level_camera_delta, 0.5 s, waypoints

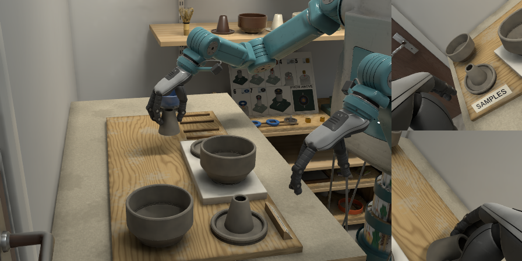R -69 444 1137, -1 100 0, -92 -1 -40, 40, tips 15 18 124, 21 72 126, 4 74 126. L 243 417 761, 4 100 2, 92 -5 39, 96, tips 15 12 123, 21 -106 124, 4 -106 125. Camera 555, 0 39 92, 100 -1 0

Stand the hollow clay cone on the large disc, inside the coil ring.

R605502459500482499485t500508499i500496499m500497500 L500500500
